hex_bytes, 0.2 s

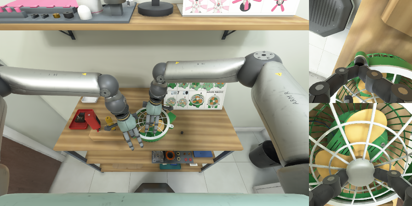R -20 576 365, -16 99 -4, -1 -4 -100, 32, tips 0 -25 143, 23 78 145, 0 25 145, -23 78 145. L -112 570 279, 14 99 -3, -35 8 93, 0, tips 0 5 143, 23 -78 145, 0 -6 145, -23 -85 142. Base. Head 0 50. Camera 697, 0 77 64, 100 0 0

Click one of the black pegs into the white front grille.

800800800800800800DD2800800800800800800800800800800800800800800800800800800FFF8008418268007DF7F38007A983F8007EC7F7800800800800800
